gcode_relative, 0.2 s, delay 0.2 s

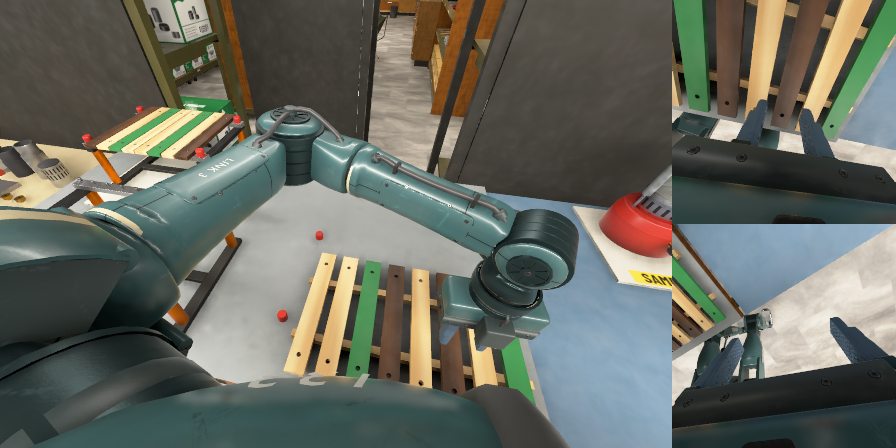R 329 -378 260, 0 0 -100, 0 -100 0, 110. L 343 -43 110, 0 0 -100, 31 -95 -1, 41. Base. Head 30 45. Camera 100 40 520, 62 35 -70, 49 -87 0

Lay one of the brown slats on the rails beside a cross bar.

G4 P0
